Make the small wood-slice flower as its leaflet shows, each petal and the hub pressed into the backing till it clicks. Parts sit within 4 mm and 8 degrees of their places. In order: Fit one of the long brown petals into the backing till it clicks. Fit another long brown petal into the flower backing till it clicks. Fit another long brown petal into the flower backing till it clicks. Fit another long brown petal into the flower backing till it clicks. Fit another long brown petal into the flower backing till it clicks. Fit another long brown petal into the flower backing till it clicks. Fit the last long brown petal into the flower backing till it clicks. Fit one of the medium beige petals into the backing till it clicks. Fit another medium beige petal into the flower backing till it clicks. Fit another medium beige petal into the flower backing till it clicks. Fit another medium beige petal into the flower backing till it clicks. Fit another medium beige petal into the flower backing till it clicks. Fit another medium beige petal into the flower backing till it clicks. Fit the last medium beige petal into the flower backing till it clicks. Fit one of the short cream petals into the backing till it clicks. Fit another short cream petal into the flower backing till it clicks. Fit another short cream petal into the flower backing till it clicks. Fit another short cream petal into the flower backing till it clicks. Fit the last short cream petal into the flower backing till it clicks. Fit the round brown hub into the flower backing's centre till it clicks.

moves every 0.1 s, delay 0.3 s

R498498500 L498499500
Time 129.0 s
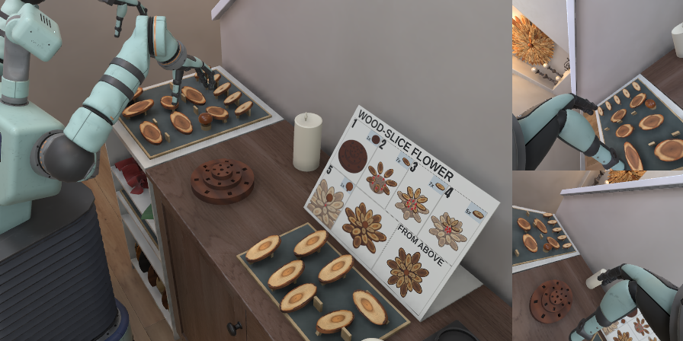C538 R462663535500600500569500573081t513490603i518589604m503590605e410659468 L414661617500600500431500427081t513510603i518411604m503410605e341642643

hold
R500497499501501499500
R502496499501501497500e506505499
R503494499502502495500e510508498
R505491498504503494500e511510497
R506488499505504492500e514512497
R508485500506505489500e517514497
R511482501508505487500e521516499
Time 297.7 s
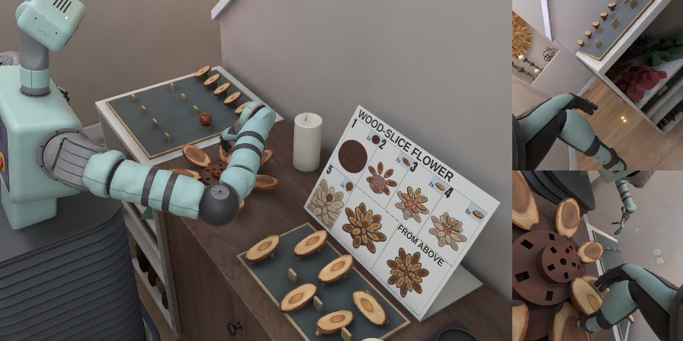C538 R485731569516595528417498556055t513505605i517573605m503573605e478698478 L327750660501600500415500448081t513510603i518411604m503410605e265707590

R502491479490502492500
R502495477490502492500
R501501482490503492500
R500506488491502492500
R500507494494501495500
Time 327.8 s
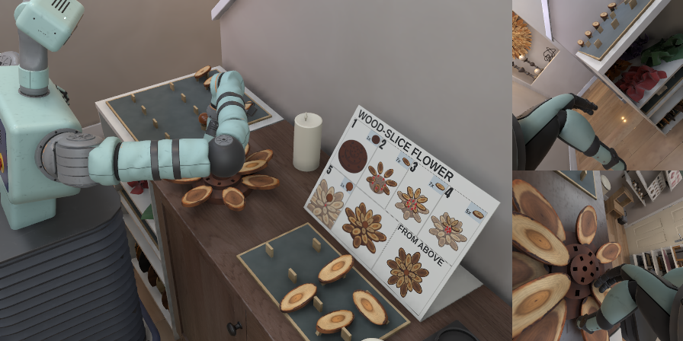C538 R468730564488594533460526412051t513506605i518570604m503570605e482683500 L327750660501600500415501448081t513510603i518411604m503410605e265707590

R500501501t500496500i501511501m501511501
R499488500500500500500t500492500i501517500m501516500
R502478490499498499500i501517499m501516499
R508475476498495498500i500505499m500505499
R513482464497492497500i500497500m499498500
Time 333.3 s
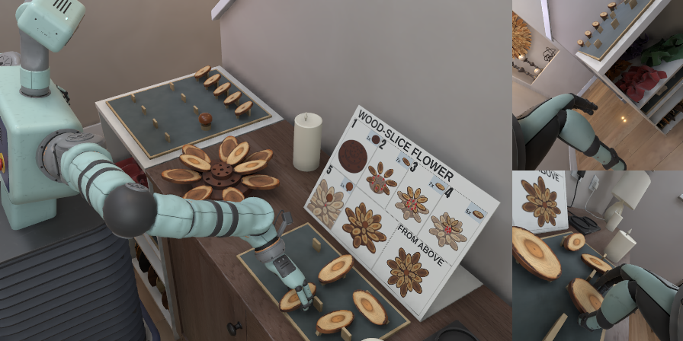C538 R521740451519598506553495416044t513508605i518564605m504563605e445661434 L328750660501600500415500448081t513510603i518411604m503410605e265707590

Rt502530493i499482496m500493497
Rt502528494m500491497
Rt502528493i500481495m500489497
hold
Rt502528493
R499497500
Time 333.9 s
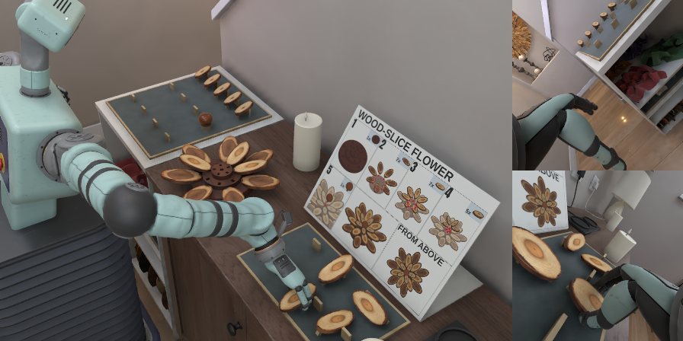C538 R521740451519598506553495416039t513511604i517562605m503563605e445661434 L328750660501600500415500448081t513510603i518411604m503410605e265707590

R499490500
R499480500
R498470500
R498462502e486501492
R495458508500498501500
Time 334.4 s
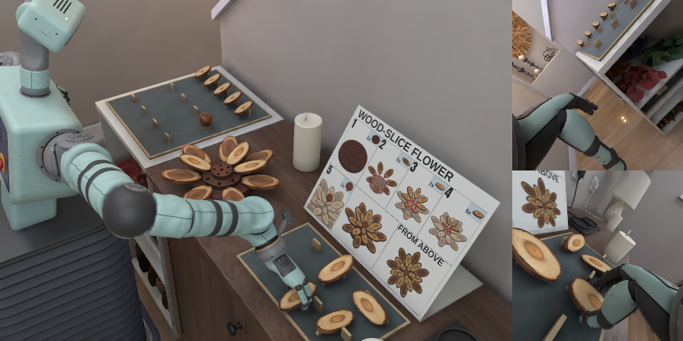C538 R521737451519598506553495416039t513511604i518562605m503563605e443661433 L328750660501600500415500448081t513510603i518411604m503410605e265707590

R490460517499496503500
R483474529498494505500
R478489540498492506500
R476496544498491506500
R475498544498491507500
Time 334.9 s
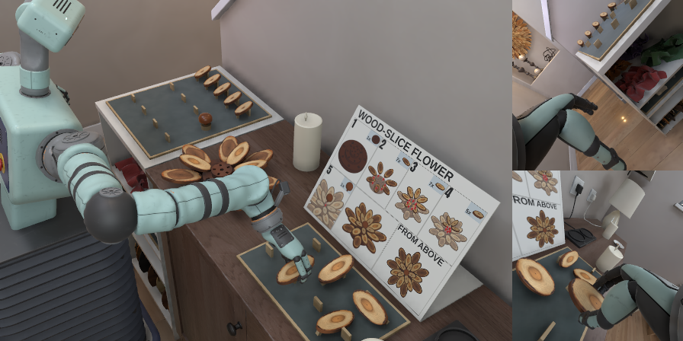C538 R517718456516599506557496418039t512511604i518562605m503563605e438660430 L327749660501600500415501448081t513510603i518411604m503410605e265707590

R475499544498491507500
R475499544498491507500
R475499544498491506500
R475500544497491506500
R475500545497491506500e529496526
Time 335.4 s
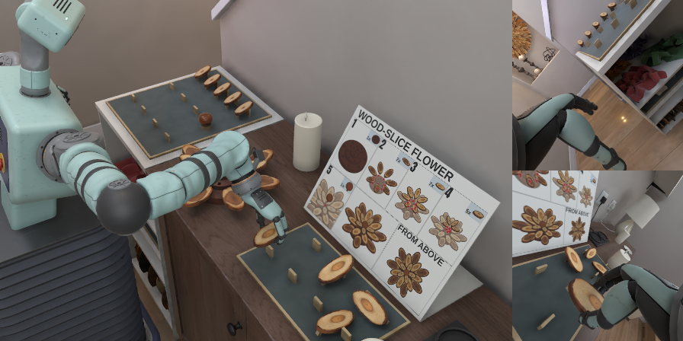C538 R504716480503600503570500429039t512511604i518562605m503563605e446659435 L328750660501600500415500448081t513510603i518411604m503410605e265707590

R475499544497491506500
R477498540497491506500
R480499534497493505500
R484500525498495504500
R489500517499496503500
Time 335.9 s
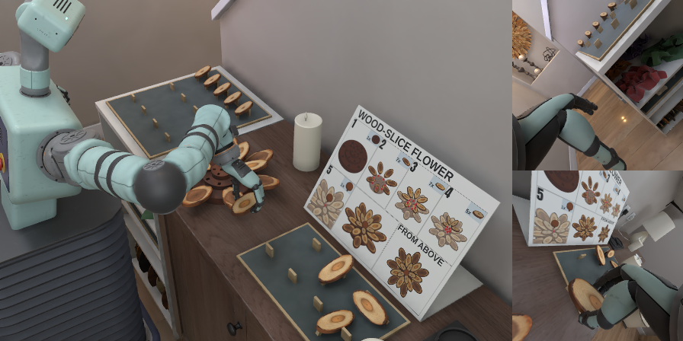C538 R490716504493600497581504442039t512511604i518562605m503563605e461657449 L328750660501600500415500448081t513510603i518411604m503410605e265707590

R495499508
hold
R499499500
hold
B500499500
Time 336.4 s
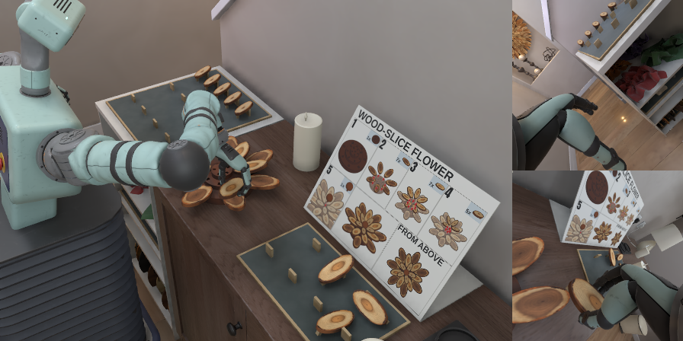C538 R485716515488599493585506448039t512511604i518562605m503563605e466656457 L327750660501600500415500448081t513510603i518411604m503410605e265707590

B500492500
B500479499
B500466499
R503501492 B499455499
B499446498
B499442498
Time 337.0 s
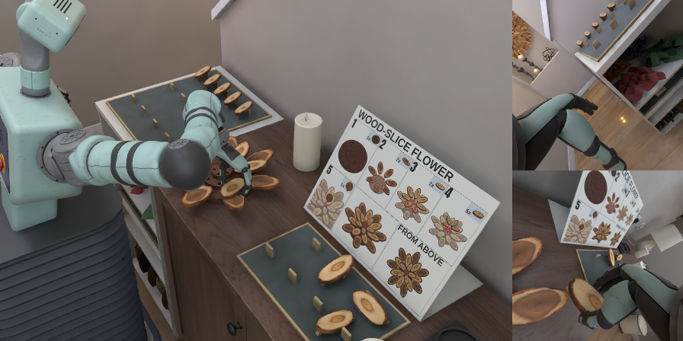C538 R487716511489599492585506448039t512511604i518562605m503563605e471656449 L330750656501600499415501448081t513510603i518411604m503410605e269706582

B499443498
B500448499
B500456499
B499466499
B500480499
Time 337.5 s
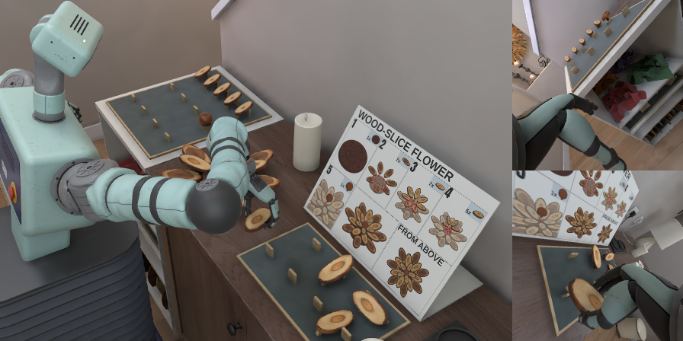C538 R503717482488599493585507447039t512511604i518562605m503563605e486656423 L347749628501600500414501448081t513510603i518411604m503410605e285707557

hold
hold
hold
Rt503528493m501489497
hold
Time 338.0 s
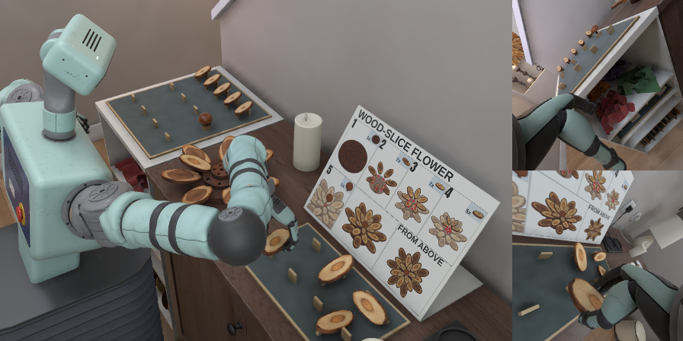C538 R509717471488599493585507447039t512511604i518562605m503563605e491656415 L354749618501600500414501449081t513510603i518411604m503410605e290707549

hold
hold
hold
R495498508499499501500
R491498515499497502500
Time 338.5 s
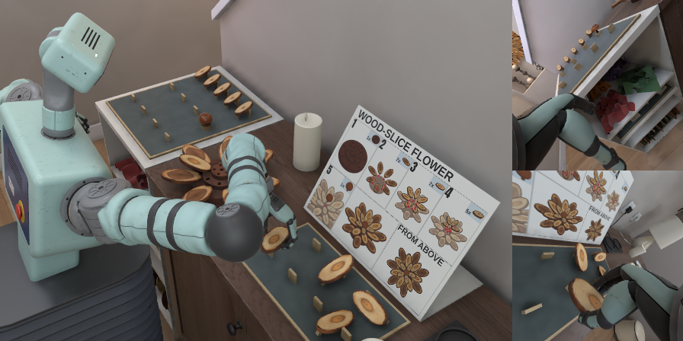C538 R509717471488599493585507447039t513511604i518562605m504562605e490656414 L354749618501600500414501449081t513510603i518411604m503410605e290707549

R487498523498495502500
R483499531497493503500
R479499537497492504500
R477498541496492504500
R477498542496492504500
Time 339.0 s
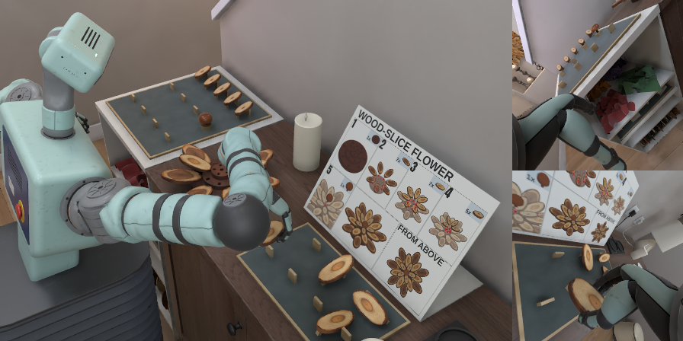C538 R505716480486598489587507452039t513511604i519562605m504562605e496655426 L354749618501600500414500449081t513510603i518411604m503410605e290707549

R477499542496491505500
R477499541496491505500
R477499542496492504500
R477499542496492504500
R477499541496491504500e491502548
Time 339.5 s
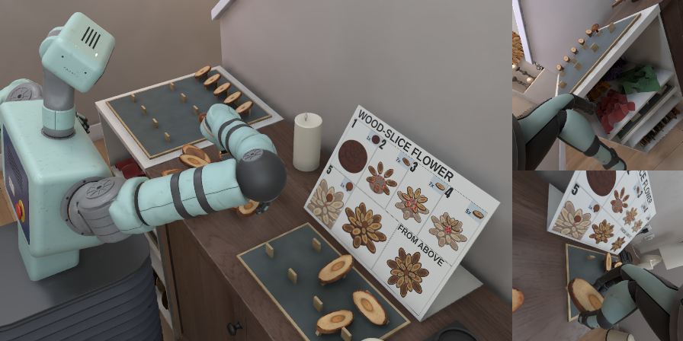C538 R492716503480596478593511466039t513511604i519562605m504562605e501653455 L354750618501600500414500449081t513510603i518411604m503410605e290707549

R477499541496491503500e488505548
R477500540496491503500
R481505535497493503500
R485511527498495502500
R492515514499496501500
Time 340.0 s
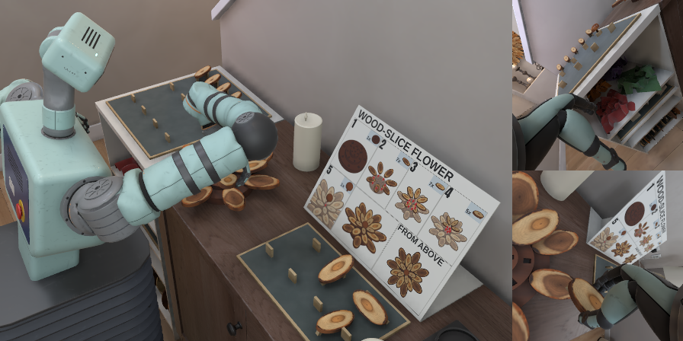C538 R479717526479591465597515480039t513511604i519562605m504562605e495653483 L354750619501600500414500449081t513510603i518411604m503410605e290707549

R498514503
R501508499
hold
hold
hold
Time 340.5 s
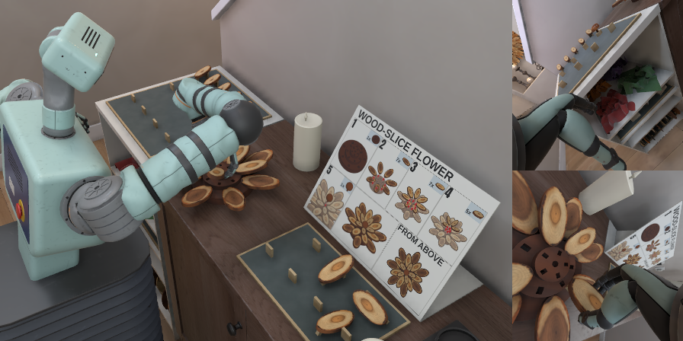C538 R474723536479589460598517487039t513511604i519562605m504562605e491658493 L354750619501600500414500449081t513510603i518411604m503410605e290707549

hold
Rt504529493i498481495
hold
hold
hold
hold
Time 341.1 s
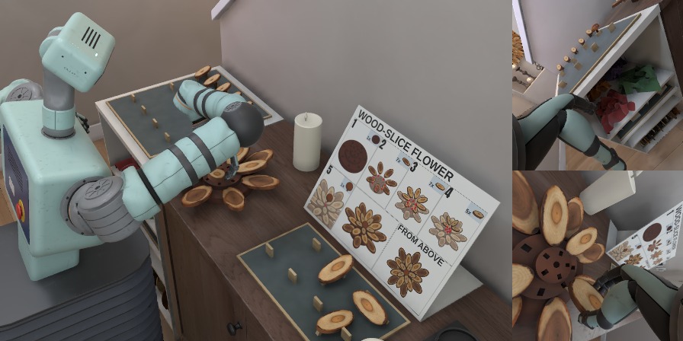C538 R474724536479589460598517487039t514511605i518562605m504562605e491658493 L354750619501600500414500449081t513510603i518411604m503410605e290707549

R500499498t500529493m500491497
hold
R500499498
hold
hold
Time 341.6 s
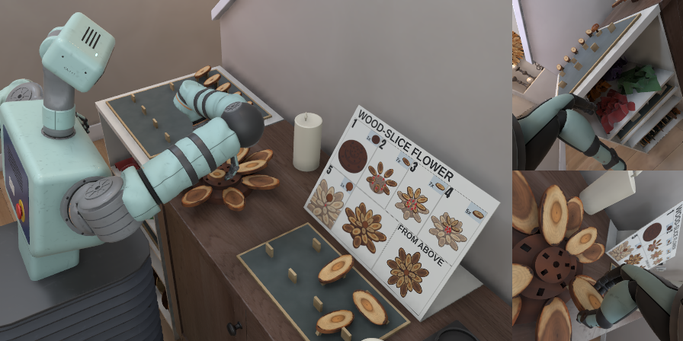C538 R474724536479589460598517487038t515511605i517562605m504562605e491658492 L354750619501600500414500449081t513510603i518411604m503410605e290707549

R500504497501498501500
R501509496501496502500t500529493
R501509496
R500506498500499500500
R500503499
hold
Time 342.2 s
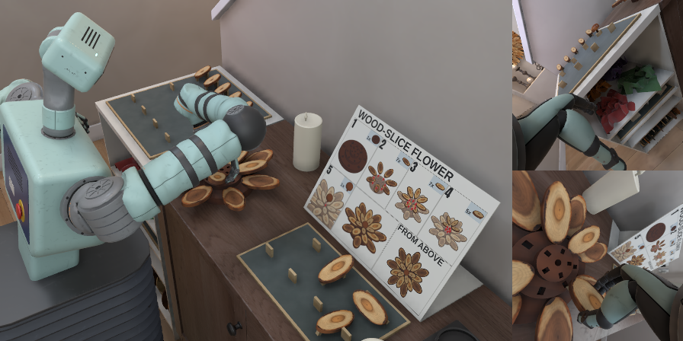C538 R475727535479589460598519490039t514511605i517562605m504562605e493660491 L354750618501600500414500449081t513510603i518411604m503410605e290707549

R502500500
R503500500500502500500
R503499500500504500500
R502499500500504499500
R498500499501501495500
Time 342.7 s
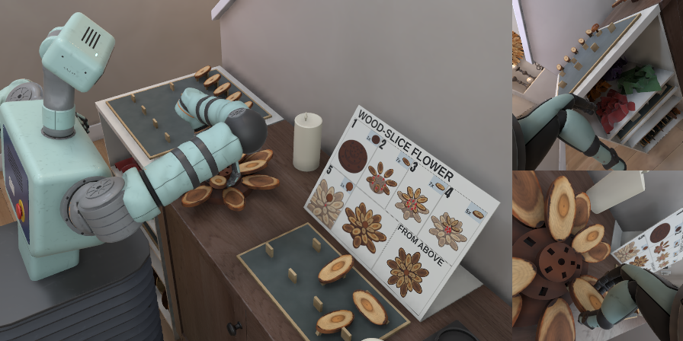C538 R475728535479589460598519490039t513511605i517562605m504562605e493661492 L354750618501600500414501449081t513510603i518411604m503410605e290707549

R495501498501498491500
R494502497502497489500
R493504496502496489500
R494505496503497491500e493496508
R496505497503498494500
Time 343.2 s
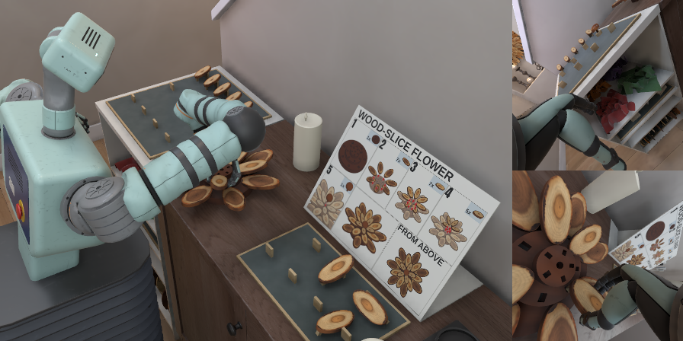C538 R475729535487591462599510489039t510511604i517561605m504562605e491660494 L354750618501600500414501449081t513510603i518411604m503410605e290707549

R498502498502499497500
R499500498
hold
hold
Rt501522496i500486497m500492498
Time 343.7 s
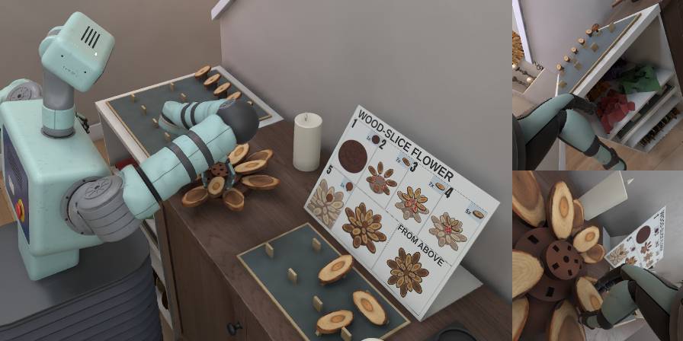C538 R473732535500594466600498493039t513511605i517562605m504562605e489659497 L354750619501600500414500449081t513510603i518411604m503410605e290707549

Rt500508499i500495499m500497499
Rt500499500i500501500m500501500
Rt500499500i500501500m500501500
Rt500498500i500502500m500502500
Rt500498500i500502500m500503500
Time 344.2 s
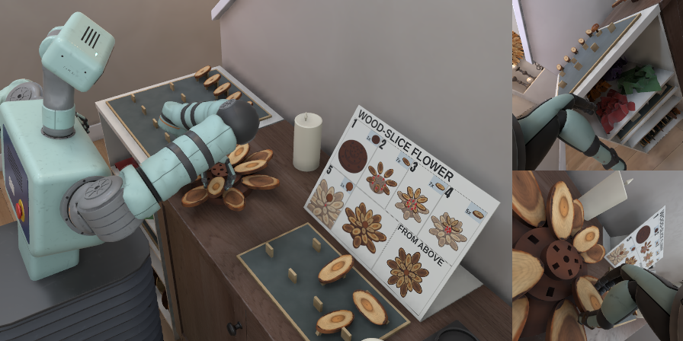C538 R473732535499594466600498493040t513510605i517562605m503562605e489659497 L354750619501600500414500449081t513510603i518411604m503410605e290707549

Rt500496500i500506500m500506500
Rt500495500i500508500m500508500
Rt499498500i501507500
Rt499500500
Rt500502500
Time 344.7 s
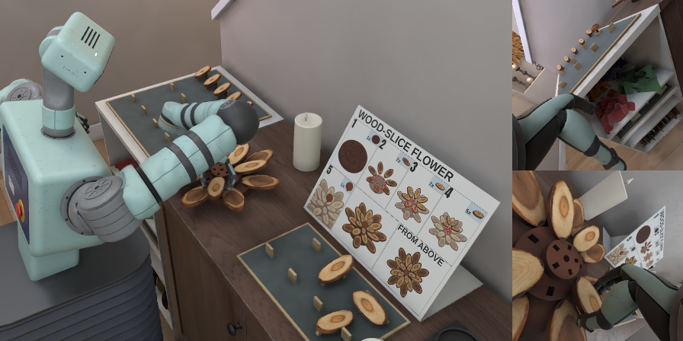C538 R473732535499594465600498493049t513506605i517567605m503568606e489659497 L354750619501600500414500449081t513510603i518411604m503410605e290707549

hold
R500498499t500501500
R500494499
R499490499
R495489505502503505500
R491489511505505510500
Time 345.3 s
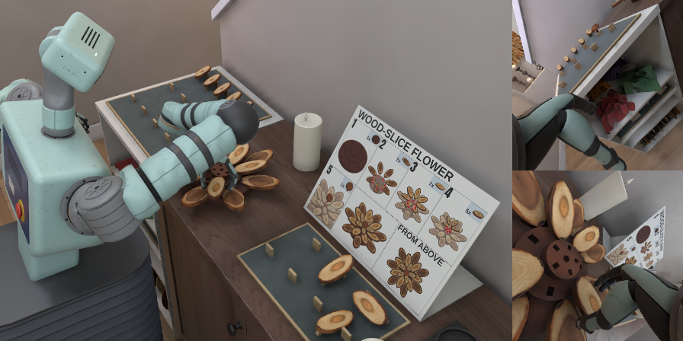C538 R473731535499594465600498493055t513506605i518573605m503572606e489658497 L354750619501600500414500449081t513510603i518411604m503410605e290707549

R489491515506506512500
R488495517506506512500
R490501513506506512500
R493505509506506511500
R497507504504503507500
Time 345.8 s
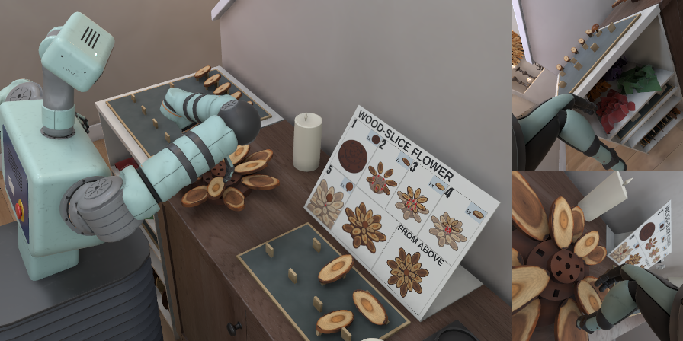C538 R469727541483595473598513485055t513506605i518573605m503573606e490660496 L354750618501600500414500449081t513510603i518411604m503410605e290707549

R499508500
R499508498
R499510498500500500500
R499510498
Ri502501501m501502500
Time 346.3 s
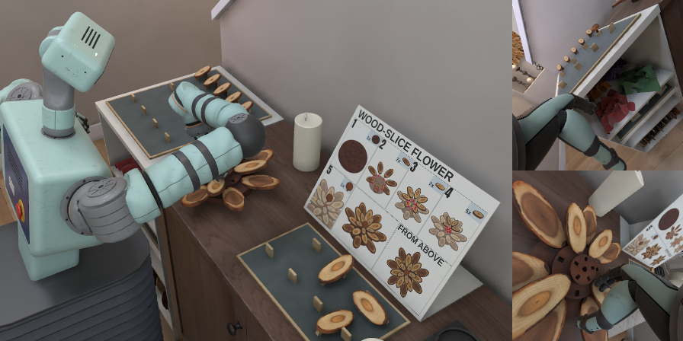C538 R466729545470593481595526481054t513506605i517572605m503572605e492666495 L354750618501600500414501449081t513510603i518411604m503410605e290707549

Ri502502501
hold
R498506497t500498500i503505501m501505501
R498495498500500502500t500493500i504512501m500512501e501502499
R501483497500501500500t500493500i504514500m500514500e501492496
R510476488502503499500t500494500i501509500m500508500
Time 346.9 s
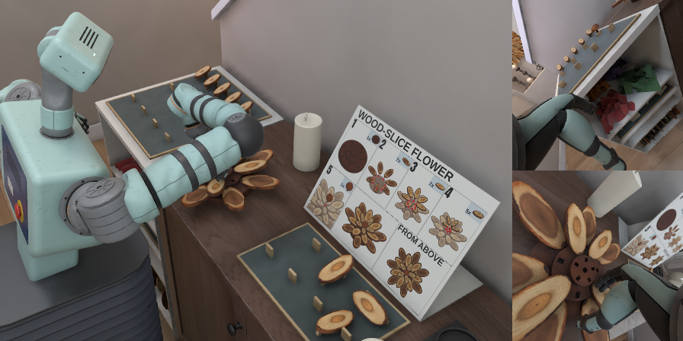C538 R466730545472594481595524481053t513506605i516571605m504571605e492666495 L353750618501600500414501449081t513510603i518411604m503410605e290707549

R518478477503506498500i498500500m500500499
R526486468504509496500i498497500
R532494463505511495500
R534498462505512495500e517502454
R534499461504512495500
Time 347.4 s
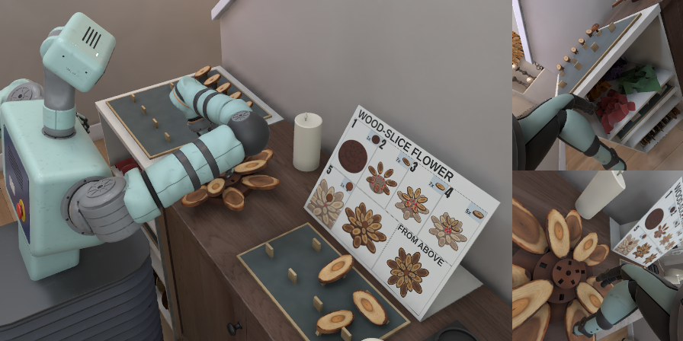C538 R472721539474595486594522475072t513498605i519583606m504583605e497660484 L354750619501600500414501449081t513510603i518411604m503410605e290707549

R534499461504512494500
R533499461504512494500
R533499461503511493500
R533500462503511493500
R534499462503512493500
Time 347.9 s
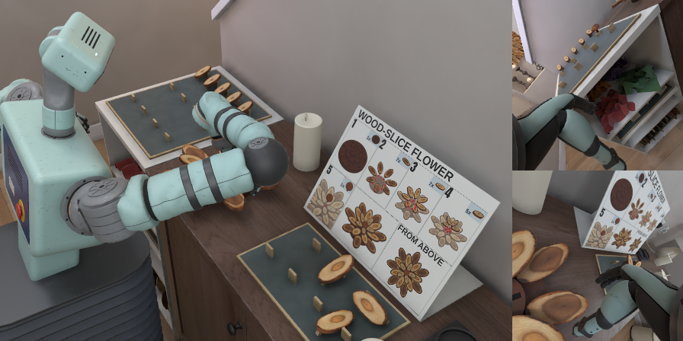C538 R491721518482598501588517456071t513498605i518581605m504581605e503660457 L354750619501600500414501449081t513510603i518411604m503410605e290707549

R534499462503512493500e494503460
R533499462502512493500e494505462
R533499462502512493500e491503465
R533499462502511493500
R533499463502511492500
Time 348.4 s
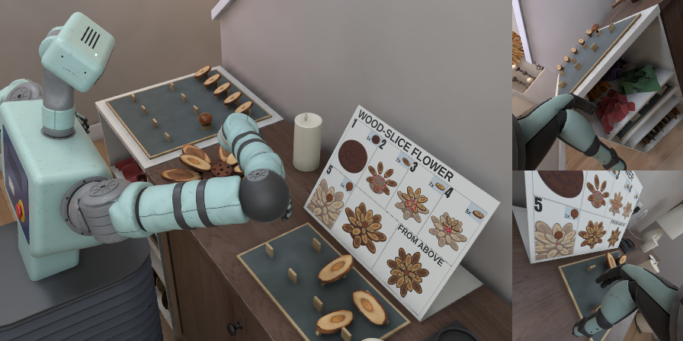C538 R511721498495599510578510438071t513498605i518581605m504581605e501661433 L354750618501600500414501449081t513510603i518411604m503410605e290707549

R533499463501512492500
R532499464501512492500
R529501467501510493500
R524503472501508494500
R515507482500506496500
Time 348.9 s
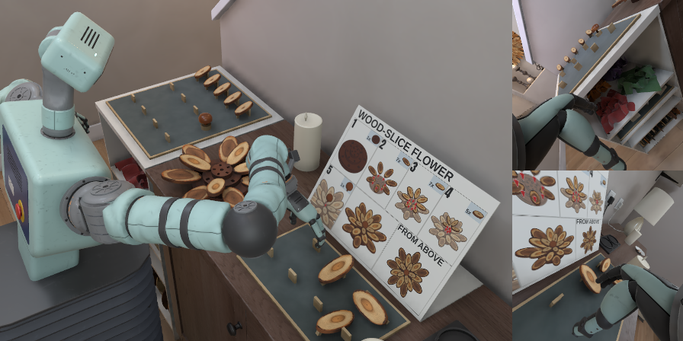C538 R530721477512598513563503422071t513498605i518581605m504581605e494661417 L354750618501600500414501449081t513510603i518411604m503410605e290707549

R507510492500503497500
R502506497
R500501499
hold
hold
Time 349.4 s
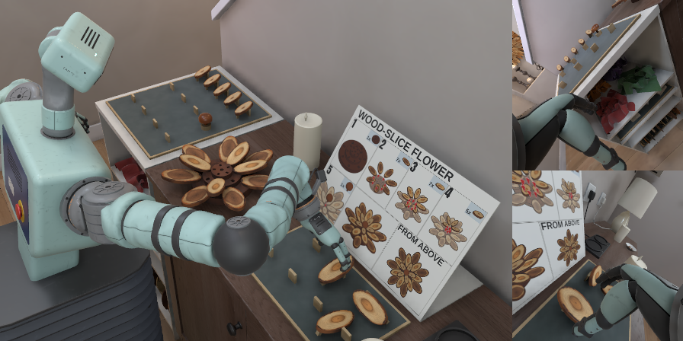C538 R540725466521597513554500416071t513498605i518581605m504581605e493664414 L354750618501600500414500449081t513510603i518411604m503410605e290707549

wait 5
R498499500
hold
R499498500
hold
hold
R502508501500500501500t500502500i500497500m500496501
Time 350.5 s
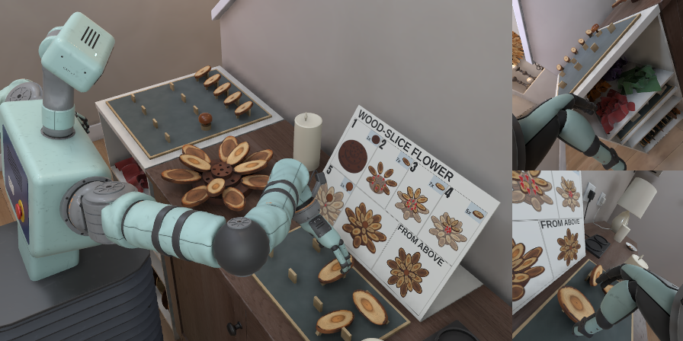C538 R540725466521597513554499416071t513498605i518581605m504581605e493664414 L354750618501600500414500449081t513510603i518411604m503410605e290707549

R505516502t500504500i500495500m500494501
R505518502t500504500
R504517502t500504500i500495500m499495500
R502513502500500500500t500504500i500495500m499495500
R501509500t500504500i500495500m500495500
R500504500t500504500i500495500m500495500
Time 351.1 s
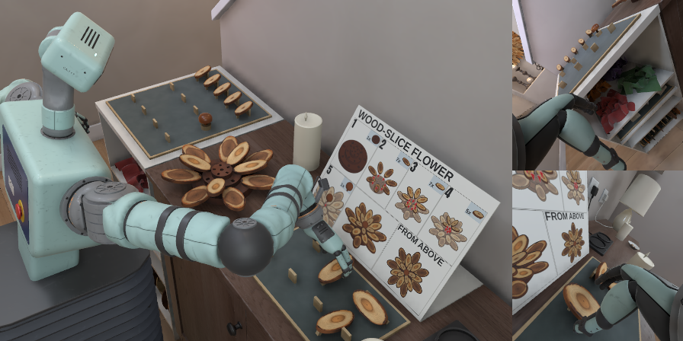C538 R542732467520597513554500416062t513502605i518576605m504576606e495667417 L354750618501600500414500449081t513510603i518411604m503410605e290707549

Rt500504500i500495500m500495500
Rt500504500i500495500m500495500
Rt500504500i500495500m500495500
Rt500504500i500495500m500494500
Rt500504500i500495500m500494500
